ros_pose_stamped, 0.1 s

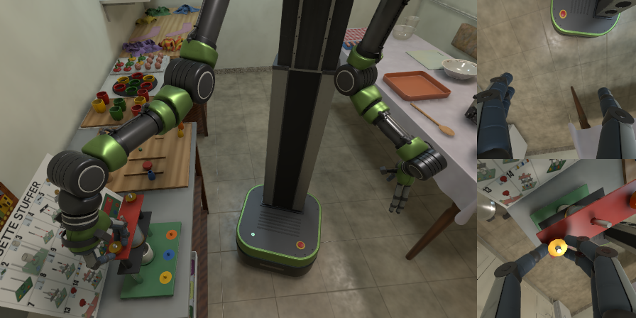R 692 -364 232, -19 1 -98, -98 6 19, 21, tips 0 -20 145, 12 20 147, -12 17 147. L 171 390 24, 0 0 -100, -100 0 0, 126, tips 0 75 145, 12 -74 147, -12 -74 147. Base. Camera 896 3 809, -68 -19 -70, -26 97 -2
right_pose: {position: {x: 0.6916, y: -0.3638, z: 0.2323}, orientation: {x: 0.681, y: -0.726, z: -0.070, w: 0.065}}
right_gripper: {position: 0.0214}
right_thumb: {thumb_x: 0.0000, thumb_y: -0.0198, thumb_z: 0.1452}
right_index: {index_x: 0.0115, index_y: 0.0200, index_z: 0.1470}
right_middle: {middle_x: -0.0115, middle_y: 0.0173, middle_z: 0.1466}
left_pose: {position: {x: 0.1706, y: 0.3903, z: 0.0237}, orientation: {x: 0.708, y: -0.706, z: 0.001, w: 0.000}}
left_gripper: {position: 0.1261}
left_thumb: {thumb_x: 0.0000, thumb_y: 0.0752, thumb_z: 0.1454}
left_index: {index_x: 0.0115, index_y: -0.0741, index_z: 0.1465}
left_middle: {middle_x: -0.0115, middle_y: -0.0741, middle_z: 0.1465}
base: {forward: 0.0000, left: 0.0000, turn_left: 0.000}

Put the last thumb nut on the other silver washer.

right_pose: {position: {x: 0.6922, y: -0.3653, z: 0.2329}, orientation: {x: 0.716, y: -0.692, z: -0.068, w: 0.069}}
right_gripper: {position: 0.0243}
right_thumb: {thumb_x: 0.0000, thumb_y: -0.0223, thumb_z: 0.1452}
right_index: {index_x: 0.0115, index_y: 0.0220, index_z: 0.1471}
right_middle: {middle_x: -0.0115, middle_y: 0.0193, middle_z: 0.1466}
left_pose: {position: {x: 0.1706, y: 0.3899, z: 0.0240}, orientation: {x: 0.708, y: -0.706, z: 0.001, w: 0.000}}
base: {forward: -0.0001, left: 0.0001, turn_left: 0.000}
